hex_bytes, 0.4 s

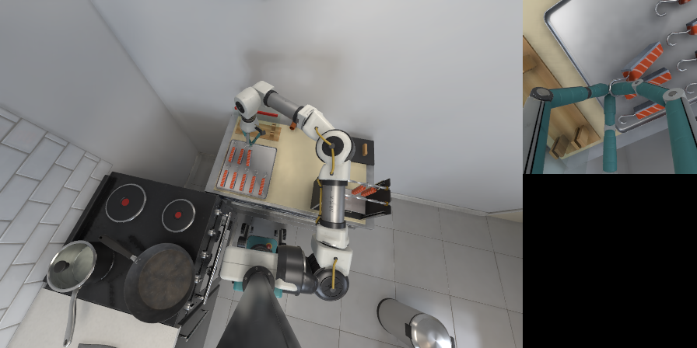R -55 799 484, 0 100 1, -95 0 -30, 3, tips 0 -8 199, 8 4 199, -7 4 198. Camera 915, 0 93 36, 100 0 0

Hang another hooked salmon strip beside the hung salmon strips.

A6A75F54D8077D05ACFFF800800800800800800800800800
